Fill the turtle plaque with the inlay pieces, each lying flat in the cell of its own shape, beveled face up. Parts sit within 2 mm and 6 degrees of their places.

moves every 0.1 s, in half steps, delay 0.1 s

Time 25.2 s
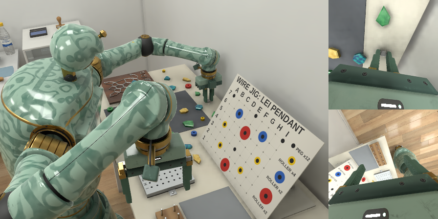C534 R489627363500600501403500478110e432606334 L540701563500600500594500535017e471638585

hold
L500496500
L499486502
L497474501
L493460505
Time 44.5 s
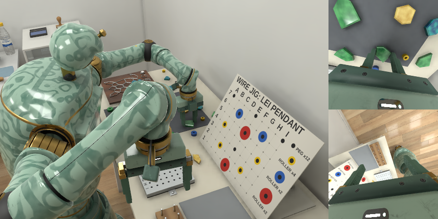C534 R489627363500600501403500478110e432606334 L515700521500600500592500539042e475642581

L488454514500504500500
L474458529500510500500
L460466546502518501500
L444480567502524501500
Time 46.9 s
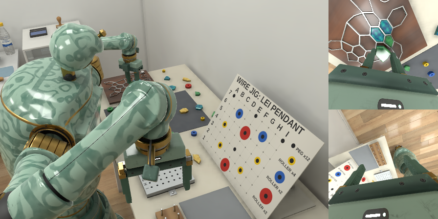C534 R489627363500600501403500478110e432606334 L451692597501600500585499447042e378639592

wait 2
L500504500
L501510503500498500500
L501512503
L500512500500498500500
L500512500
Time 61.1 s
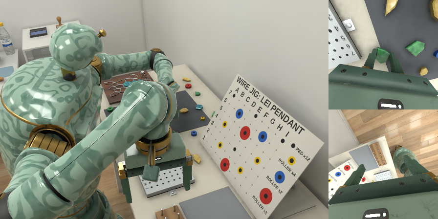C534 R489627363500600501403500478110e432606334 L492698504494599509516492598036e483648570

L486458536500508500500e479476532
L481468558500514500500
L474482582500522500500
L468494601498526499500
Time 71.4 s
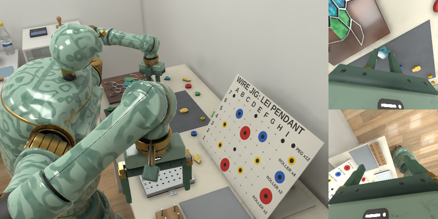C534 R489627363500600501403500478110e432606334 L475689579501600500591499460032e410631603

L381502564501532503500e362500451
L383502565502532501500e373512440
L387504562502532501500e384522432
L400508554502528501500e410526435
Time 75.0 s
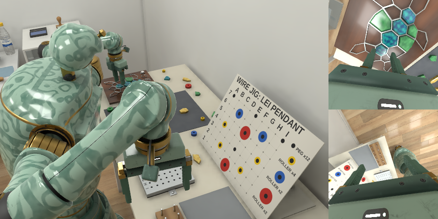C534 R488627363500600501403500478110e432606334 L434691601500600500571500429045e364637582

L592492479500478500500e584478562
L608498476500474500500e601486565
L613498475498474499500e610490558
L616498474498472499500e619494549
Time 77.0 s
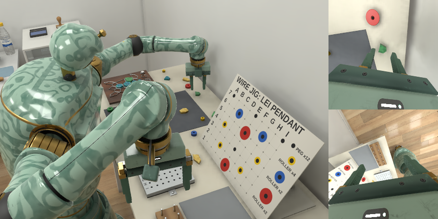C534 R489627363500600501403500478110e432606334 L529695580500600500600500499045e458641593

hold
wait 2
L500506500500500500491
L500512500500502500500
L498516499
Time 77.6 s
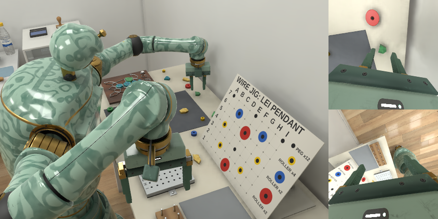C534 R489627363500600501403500478110e432606334 L529695581500600501600500499041e458641593

L498518499498502499500
L499518502
L499514502
L498510499
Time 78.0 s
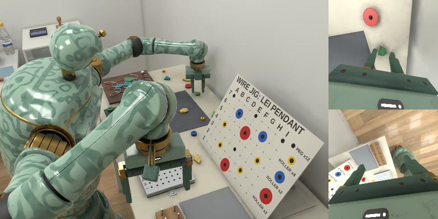C534 R489627363500600501403500478110e432606334 L529699580500600500600500498036e458642593

L498506499
L500502500
L500500500500500500479
hold
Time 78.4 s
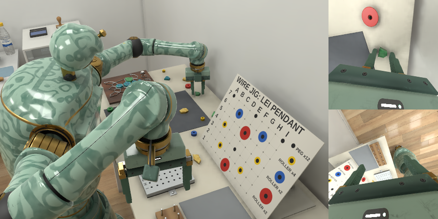C534 R489627363500600501403500478110e432606334 L529701581500600500600500498036e458643593

hold
hold
L500496500
L500486500
L497474501
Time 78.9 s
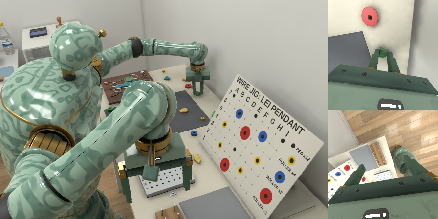C534 R489627363500600501403500478110e432606334 L529701580500600500600500497024e458643593

L492462502500496500500
L485454503500486500500
L466456504499470502500
L446464506499452502500
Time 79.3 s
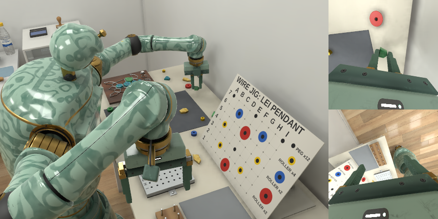C534 R489627363500600501403500478110e432606334 L527692581501600500600499505024e456640595

L422480511499430502500
L404494512499414502500
L395500511496406502500
L392500512496402502500
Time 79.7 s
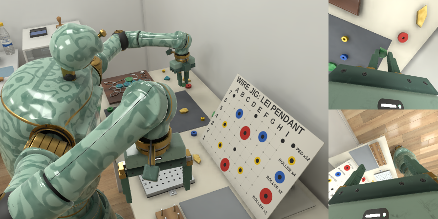C534 R489627363500600501403500478110e432606334 L509689583501600501582499557024e442637601

L391502514496400502500
L393502515496400502500
L393500515496400502500e391486498
L391500514499400502500e391490489
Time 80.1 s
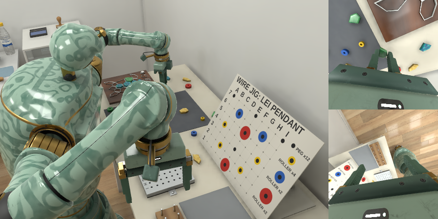C534 R489627363500600501403500478110e432606334 L489689586501600500530500596024e419633604

L391502514499400502500
L391502514496400502500
L394500513496402502500e392470459
L394500513497402501500e390472447
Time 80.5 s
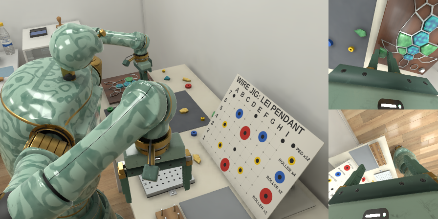C534 R489627363500600501403500478110e432606334 L463689589500600500448500585024e394629599

L394502513497400501500e396468436
L396504512499404502500e406468431
L411506511499416502500e423474433
L428508510497432501500e439482442
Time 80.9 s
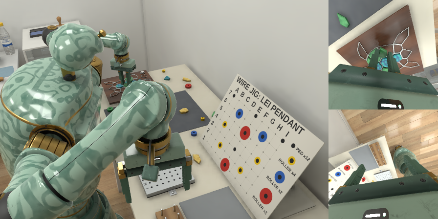C534 R488627363500600501403500478110e432606334 L440690592500600500404500529024e371622586

L449510508500452500500e463496460
L471510507502472501500e474528481
L489508503499488502500e487522495
L497506501499496502500e502492501
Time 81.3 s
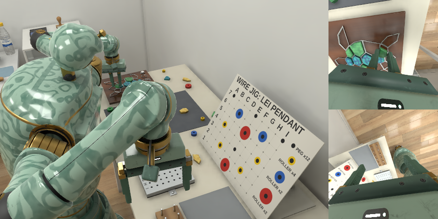C534 R488627363500600501403500478110e432606334 L431692593500600500400500497024e361623577

Le504484500
hold
hold
hold
hold
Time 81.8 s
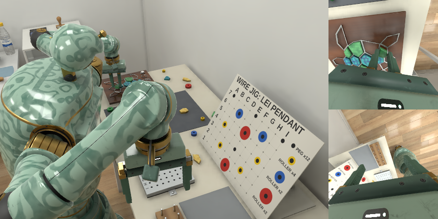C534 R489627363500600501403500478110e432606334 L430692593500600500400500496024e362622577

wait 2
L497504501e503480499
L497508501e507464499
L497512501e506478501
L499514502501500498500e502498501
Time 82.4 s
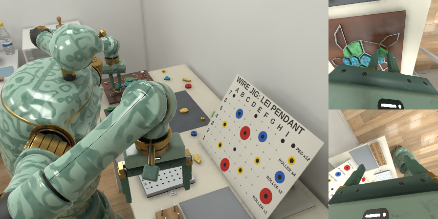C534 R489627363500600501403500478110e432606334 L430693593499600500400499496024e363618577

L499514502
L499510502
L500508500
L500506500
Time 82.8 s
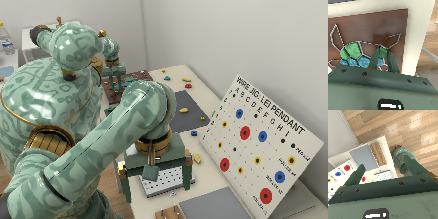C534 R489627363500600501403500478110e432606334 L430696593500600500400500496024e363618577

hold
hold
L500500500498500499510
L500500500498500499506
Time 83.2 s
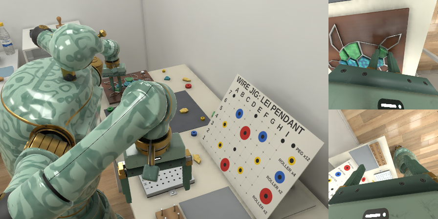C534 R489627363500600501403500478110e432606334 L430697593500600500400500496024e363619578

hold
hold
L498498499
L498492499
L500484500
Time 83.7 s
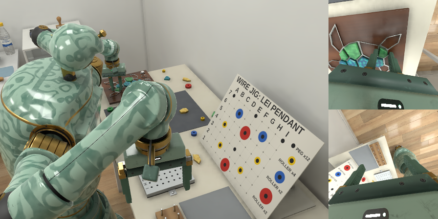C534 R489627363500600501403500478110e432606334 L430697593500600500400500496030e363619577

L505474496502502501500
L512468491502506501521e507486504
L532470479500512500500e521490519
L555478467498518499500e545488537
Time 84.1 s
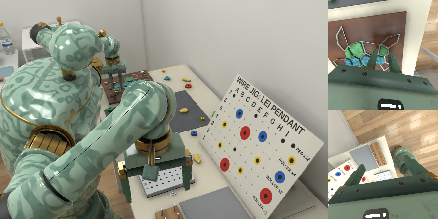C534 R489627363500600501403500478110e432606334 L431692592500600501400500498037e364616577

L578488452500524500500e573494558
L596496440500530500500e600506575
L607498434500534500500e620518580
L610500432498536499500e636532573
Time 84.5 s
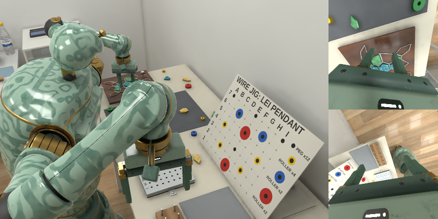C534 R489627363500600501403500478110e432606334 L448689583500600500401500516051e379615589

L612500433498536499500e646548560
L614498434501534498500e655562542
L612498433501534498500e657576523
L612498433499536497500
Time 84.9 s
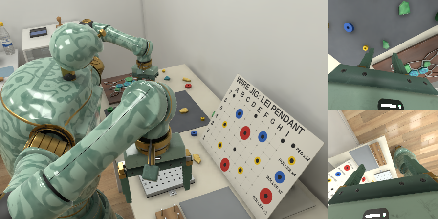C534 R489627363500600501403500478110e432606334 L473689568499600500409499542051e411624603

L614500434499534497500
L608506435501532498500
L597510442501530498500
L581512451501526498500e587536460
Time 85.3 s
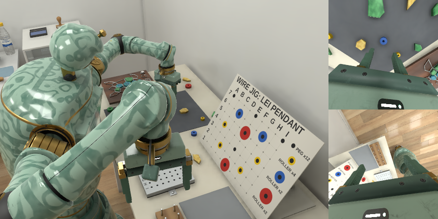C534 R489627363500600501403500478110e432606334 L498690553499600500423500564051e443643600

L555514467502518497500
L533516482500510496500
L515512495499504497500
L503508499
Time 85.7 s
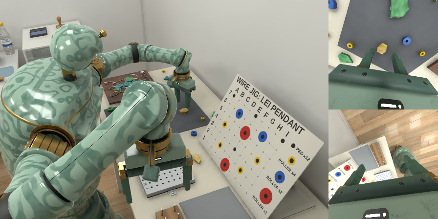C534 R489627363500600501403500478110e432606334 L511693545500600500433500574051e458650593

hold
hold
hold
hold
hold
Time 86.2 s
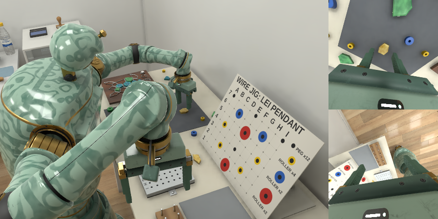C534 R489627363500600501403500478110e432606334 L511694545500600500433500575051e458650592

L499506502500500500491
L499512502
L500518500
L500520500
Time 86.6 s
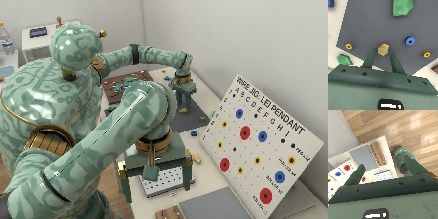C534 R489627363500600501403500478110e432606334 L511696545500600500433500575042e457651592

L500518500
L500514500
L500510500
L500506500
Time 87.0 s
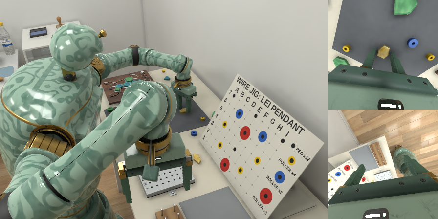C534 R489627363500600501403500478110e432606334 L511700545500600500433500575042e457653592

hold
L497500501500500500479
hold
L500500500
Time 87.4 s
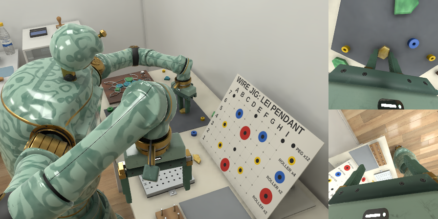C534 R489627363500600501403500478110e432606334 L511701545500600500433500575029e457653592

hold
L500498500
L500488500
L497476501500502500500
L495462504500506500500
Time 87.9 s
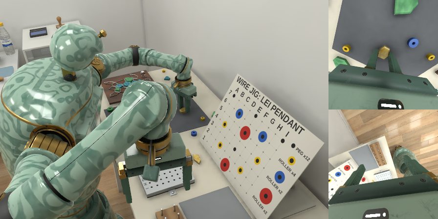C534 R489627363500600501403500478110e432606334 L512700545500600500433500575029e457653592

L491454511500512500500
L483458522502530501500
L475468536502550501500
L463482553502570501500
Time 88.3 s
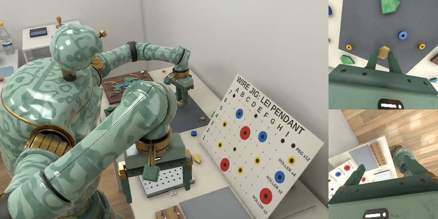C534 R489627363500600501403500478110e432606334 L509690549500600500448500585029e455648594

L456494565502586501500
L452498572502594501500
L450500573502598501500
L450500573501600498500
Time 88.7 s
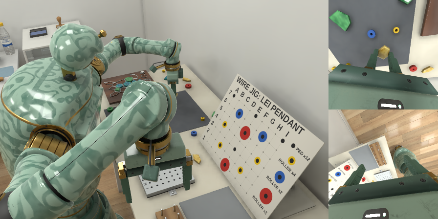C534 R489627363500600501403500478110e432606334 L499689563500600500510500599029e441643601

L450500573501600498500
L450498573503600499500
L451500574502600501500
L451500574502600501500
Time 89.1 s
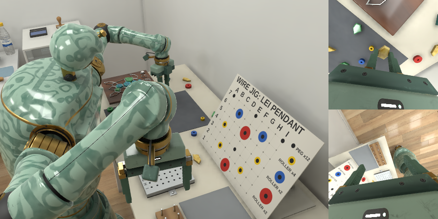C534 R489627363500600501403500478110e432606334 L488689579500600500576500565029e422629604

L450498575503602499500
L450498575503602499500
L451500574503600499500e443492491
L451502574503600499500e448504491
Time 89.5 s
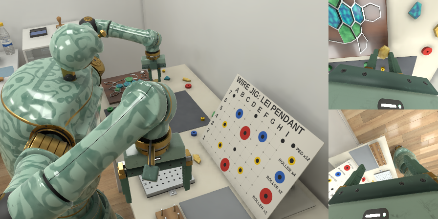C534 R489627363500600501403500478110e432606334 L477689595500600500600500495029e408620602

L452504572503596499500e455508490
L458506561502586501500e461510492
L467508550502570501500
L477510537502550501500
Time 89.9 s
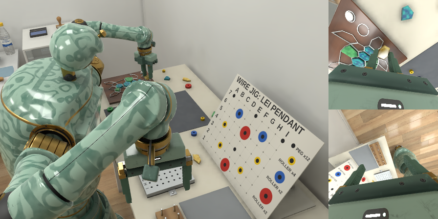C534 R489627363500600501403500478110e432606334 L467690610500600499575500434029e398621600

L485510522503530499500
L492506509501514498500
L497504501500504500500
hold
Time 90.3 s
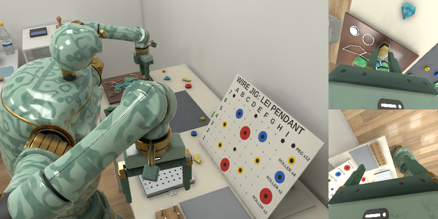C534 R489627363500600501403500478110e432606334 L465692614500600500560500420029e395623599

L500500500
hold
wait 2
L500504500
L500508500
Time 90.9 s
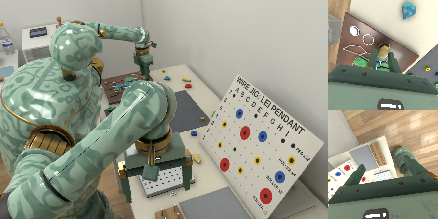C534 R489627363500600501403500478110e432606334 L465692614500600500560500420029e395623599

L500512500
L500514500
L500512500
L500512500
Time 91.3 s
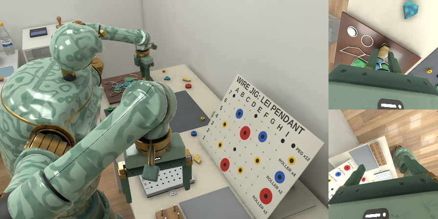C534 R489627363500600501403500478110e432606334 L465695614500600500560500420029e396623599

L499508502
L499504502
L500502500
hold
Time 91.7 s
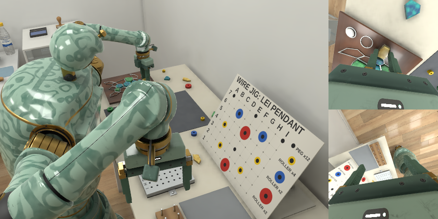C534 R489627363500600501403500478110e432606334 L465697614500600500560500420029e396623600

hold
L498500499500500500510
L498500499500500500506
hold
hold
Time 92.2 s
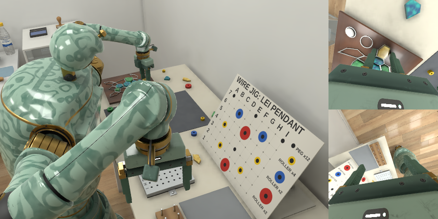C534 R489627363500600501403500478110e432606334 L465697614500600500560500420039e396623600

L500494500
L500488500
L499478497500498500500
L498470492500494500500
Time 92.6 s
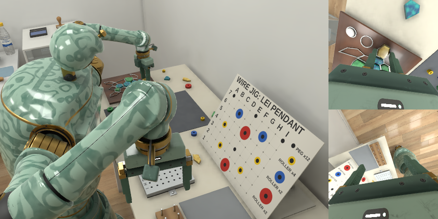C534 R489627363500600501403500478110e432606334 L465696614500600500560500420035e396623599

L499470474498482499507
L500474452498466499500e491490495
L502482428499450502500
L504490403499434502500
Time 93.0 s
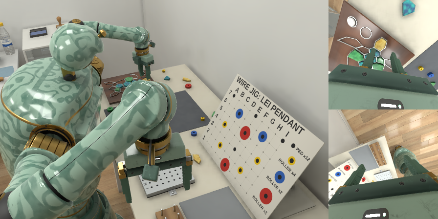C534 R489627363500600501403500478110e432606334 L465690608500600500571500430042e394621598

L504500387497426501500
L503504382497422501500e523482504
L502510391497424501500e535492508
L503514405497434501500e540498511
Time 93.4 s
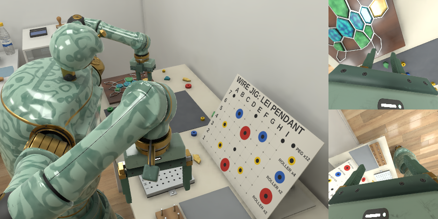C534 R489627363500600501403500478110e432606334 L466689585500600501597500476042e398615598

L502516428497452501500e538504510
L502516453498468499500e527510509
L500514475498482499500
L499510490
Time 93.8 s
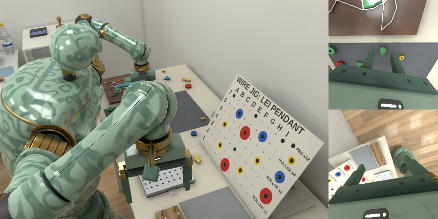C534 R489627363500600501403500478110e432606334 L467693569500600501599500515042e405616600

L499506497
L500502500
hold
hold
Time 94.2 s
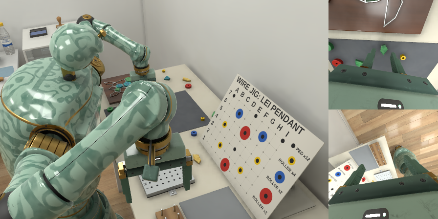C534 R489627363500600501403500478110e432606334 L467694568500600500598500518042e407617601

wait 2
L502504501500500500491
L502512501
L502516501
L502518501
